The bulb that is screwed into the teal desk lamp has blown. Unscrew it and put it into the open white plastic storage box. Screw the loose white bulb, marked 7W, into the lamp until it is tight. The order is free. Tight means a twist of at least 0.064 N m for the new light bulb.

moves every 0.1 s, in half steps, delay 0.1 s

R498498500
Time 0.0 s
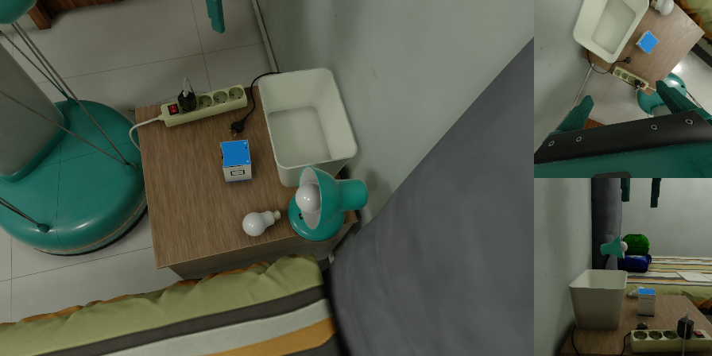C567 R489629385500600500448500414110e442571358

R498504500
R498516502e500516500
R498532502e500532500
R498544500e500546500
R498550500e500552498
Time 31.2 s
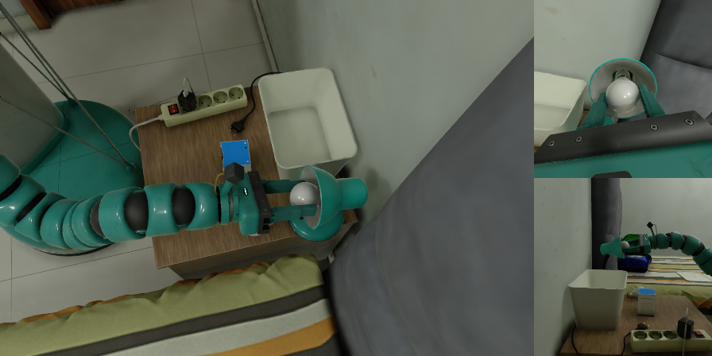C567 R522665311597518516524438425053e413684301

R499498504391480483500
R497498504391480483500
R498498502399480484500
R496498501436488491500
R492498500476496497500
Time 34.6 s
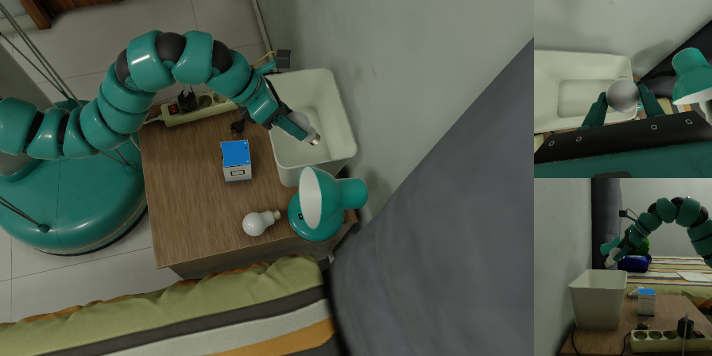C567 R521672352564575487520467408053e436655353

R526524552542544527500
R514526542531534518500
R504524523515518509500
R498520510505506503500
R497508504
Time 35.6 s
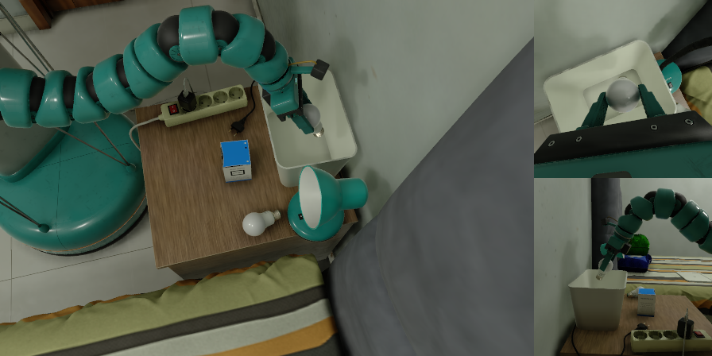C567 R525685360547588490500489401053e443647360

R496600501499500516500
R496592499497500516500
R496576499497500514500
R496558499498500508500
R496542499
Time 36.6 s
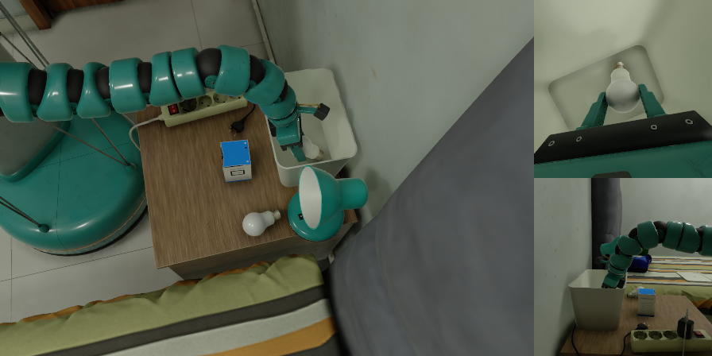C567 R524717360535593489501487401054e447652361

hold
hold
hold
R498498502500500500512
hold
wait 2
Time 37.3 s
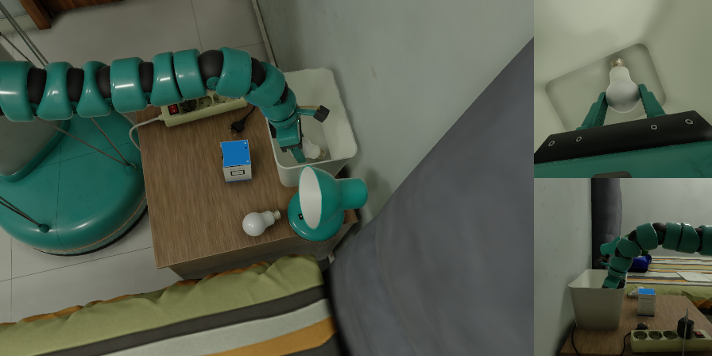C567 R524717360535593489501487401054e447652361

hold
hold
hold
hold
R500472500
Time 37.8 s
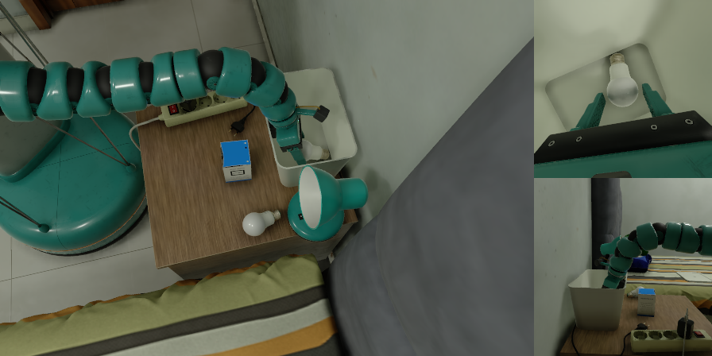C567 R524717360535593489501487401066e447652361

R500444500
R496426499501498494500e485488503
R496416499503498486500e473500501
R493412495506500481500e464506487
R490410490513504476500e460506468
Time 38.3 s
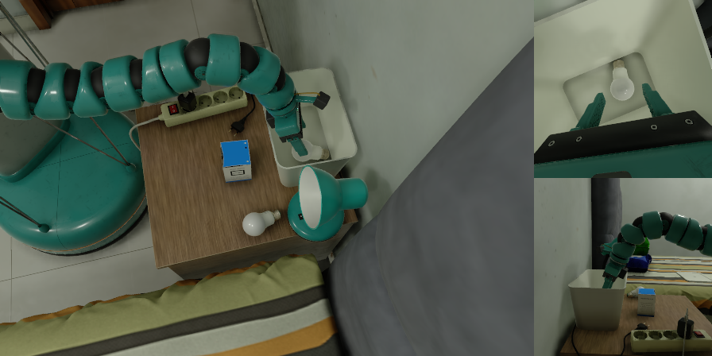C567 R524701360541591491502489401066e442651360

R485406485521508476503e465508440
R477408473538516483500e476496406
R467414461556524495504e486486373
R459430447569532503500e482486352
R453452438576536507500
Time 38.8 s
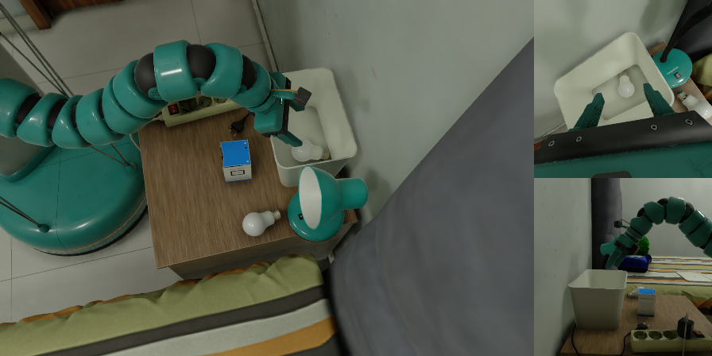C567 R517677353554583512487523404070e435650333

R451480429580540510500
R447512426579542512503
R445532426579544514500
R445546430578546516500
R450554435578548519500
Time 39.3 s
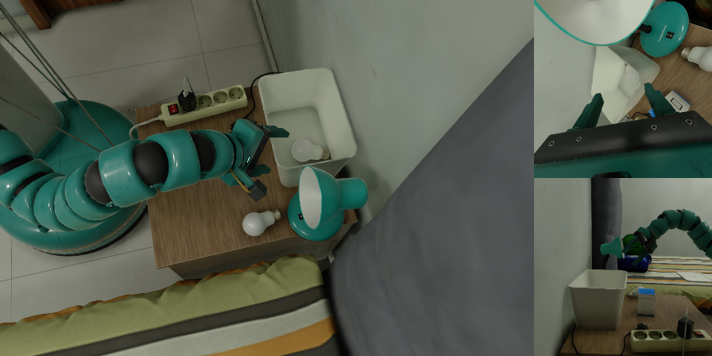C567 R504677334560567544452574453073e416664295

R455556440578550519503
R462560446577550521500
R467562449577550523500
R474564454577550523500
R478570457577548525500e426574492
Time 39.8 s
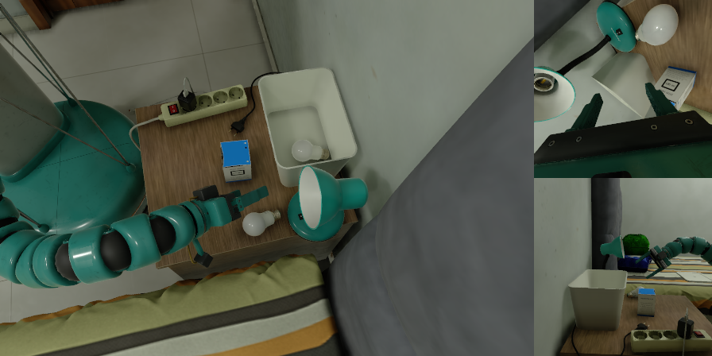C567 R494693319572545553434567534076e394686283

R479572463578546530500e435566499
R480570467575544531503e444560505
R481564474566538527500e451552509
R485548483551530520500
R491526494528516512500
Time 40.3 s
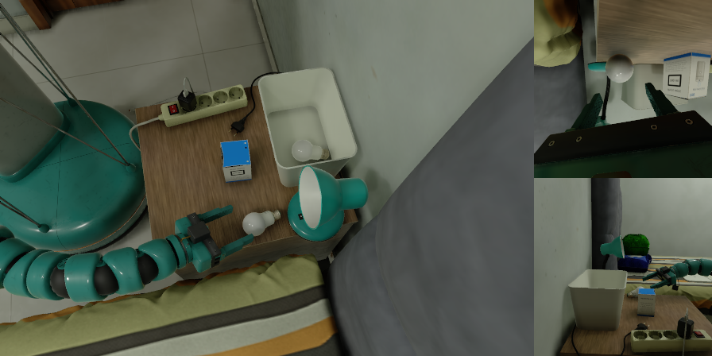C567 R489711310583531547448509585076e380701284

R498510500509506504500
R500500500
R500498500500500500500
R500498502
hold
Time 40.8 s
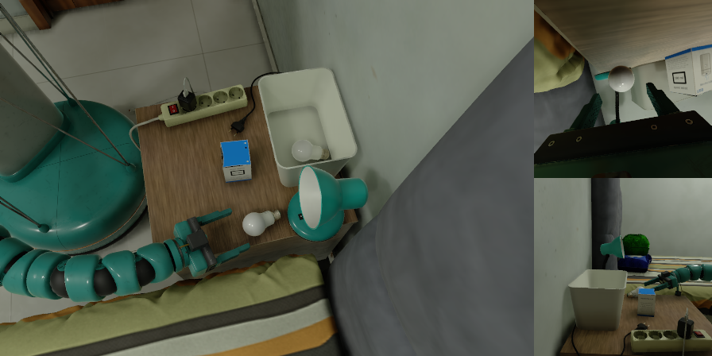C567 R488713309584529546452500588079e379702284

hold
hold
R511508506
R524518513500500500497
R529520516
R527520516
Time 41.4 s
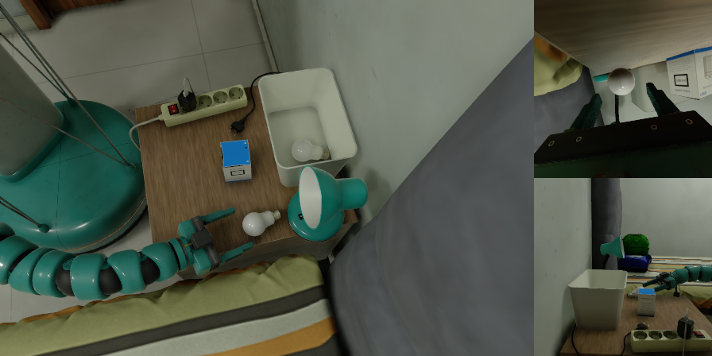C567 R492716311584529546452499588079e383704287

R526516515
R524510515498502500492
R522508513
R516508509
R509504506
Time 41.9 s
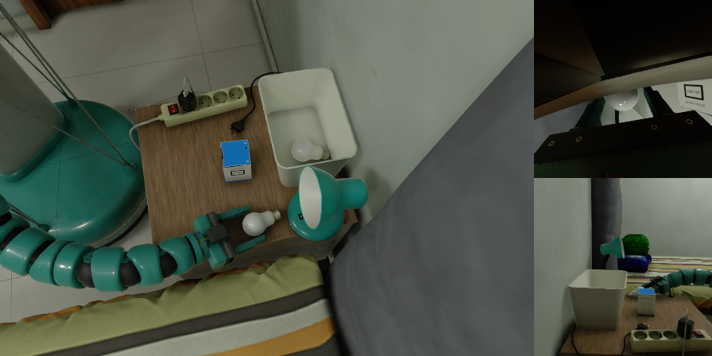C567 R498720315584529546452500588068e389705292

hold
hold
R500500502500500500483
hold
hold
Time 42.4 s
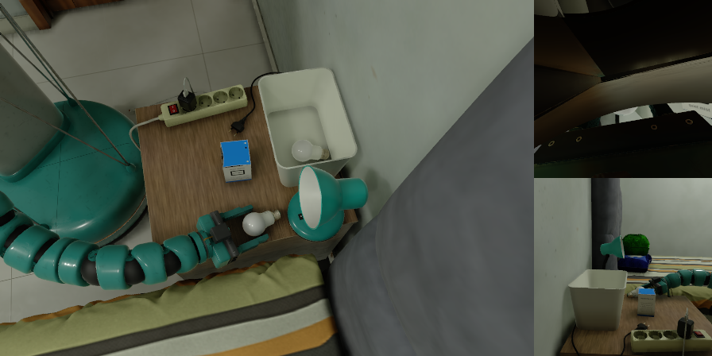C567 R499720315584529545453500588068e390705292

hold
hold
hold
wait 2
R495474497496498499500
R487448493491498496500
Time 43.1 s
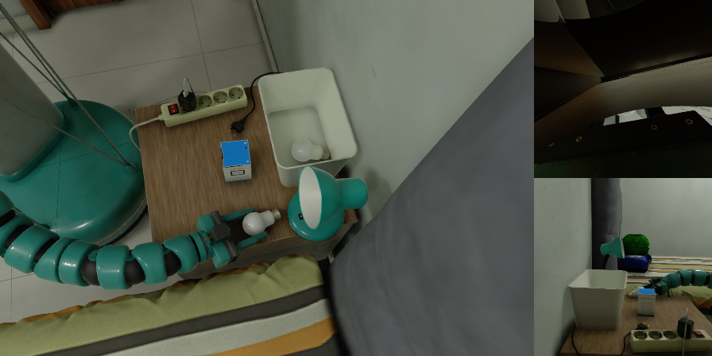C567 R499718315584529545452501588053e389704291

R482434488466492487500
R480430486442484476500
R485434483425480469500e485450471
R487442483417478465500e487452475
R493446484415478465500e489460482
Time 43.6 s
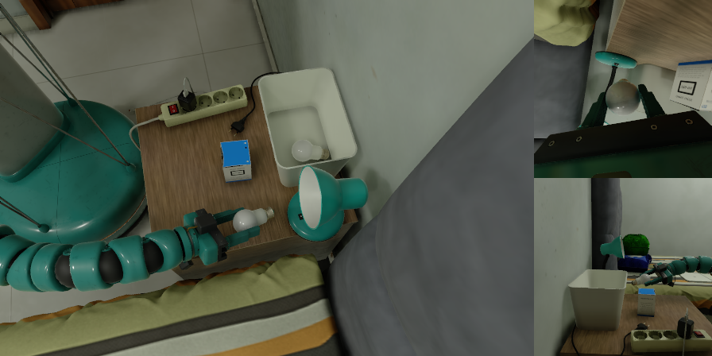C567 R494702311585534539448555566053e385692283

R495450483415480467500e494472489
R496448487415480467500e497478493
R498448487415480467500e497484495
R498446489415480467500e498488498
R496446489415480467500e493488496
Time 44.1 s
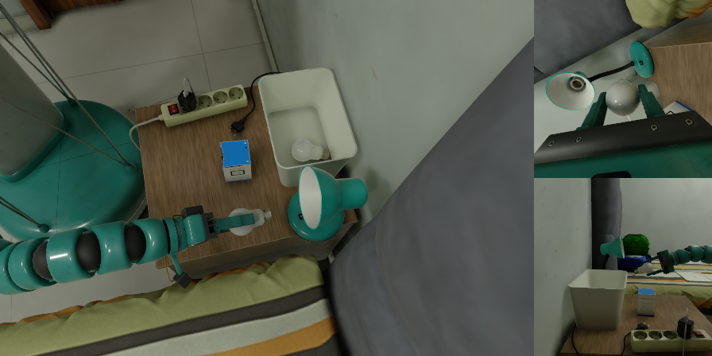C567 R493688307590534527466594493053e384685281

R495444493415480467500e496492499
R498444498415482467500e496486499
R502444498415484467500e500486500
R508446502414484469500e509494506
R520446504414484469500e517490505
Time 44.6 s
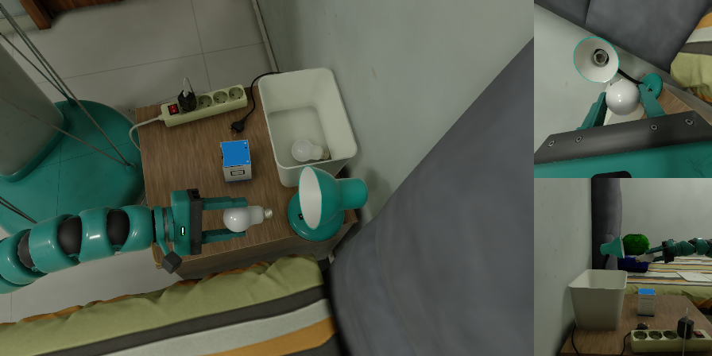C567 R493674305595524518499563422053e383682282

R531446508414484469500e527488509
R544452513416486469500e541496518
R558460518424488473500
R566478519449492482500
R564492519471496490500
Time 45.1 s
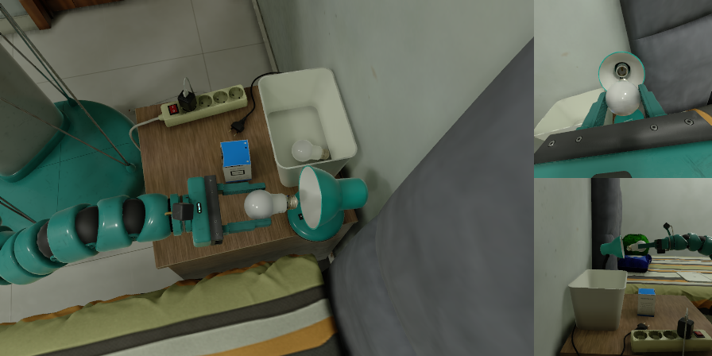C567 R506663308598513518518497402053e395679286

R551504512489500496500
R537506509
R522504504500502500500
hold
hold
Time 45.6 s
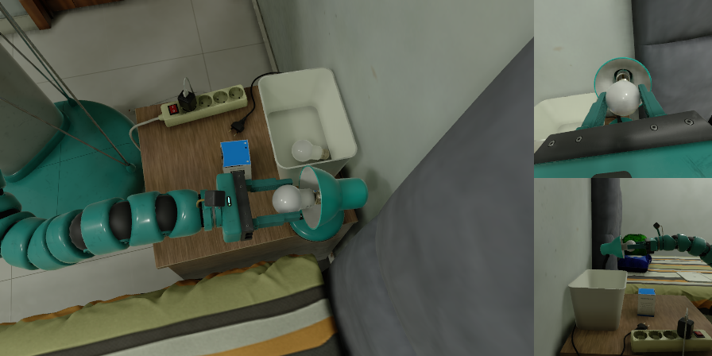C567 R515664310598512518519491402053e403680292

hold
R513502505500500500496
R525504509500500500508
R525502507
R520502504
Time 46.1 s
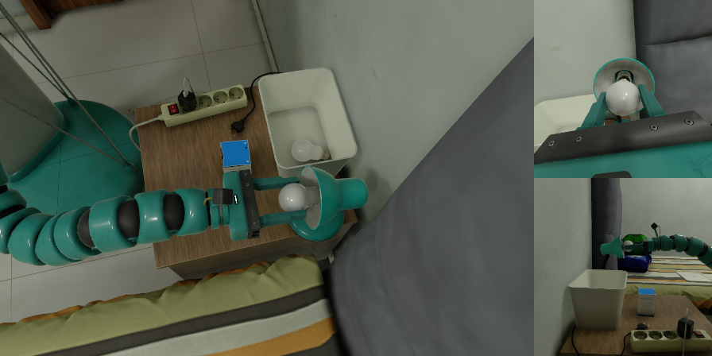C567 R519664311598512518519491402053e406680294

R516504503
R513504507
R511502506
R511500504502502502500
R508500502511504508500
